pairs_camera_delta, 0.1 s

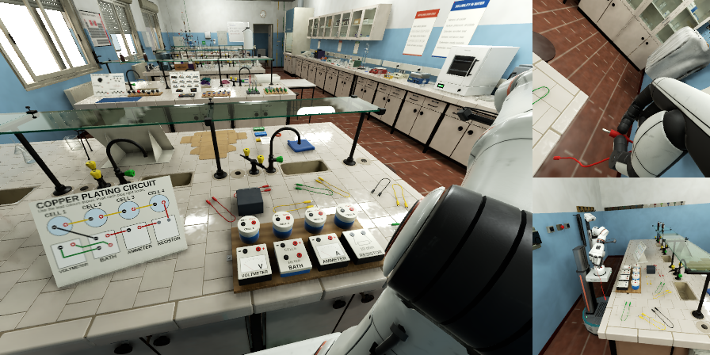R 600 62 486, 3 89 46, 99 -10 12, 0, tips 25 53 155, 26 78 157, 9 64 90, -14 61 80, -31 59 73. Base. Camera 1599, 0 -81 -58

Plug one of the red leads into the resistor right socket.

position x=+0 y=+0 z=+0 thumb thumb_x=+0 thumb_y=+4 thumb_z=-2 index index_x=+1 index_y=-4 index_z=-2 middle middle_x=+0 middle_y=+0 middle_z=+0 ring ring_x=+0 ring_y=+1 ring_z=-1 little little_x=+1 little_y=+0 little_z=+0 | base forward=+0 left=+0 turn_left=+0.0
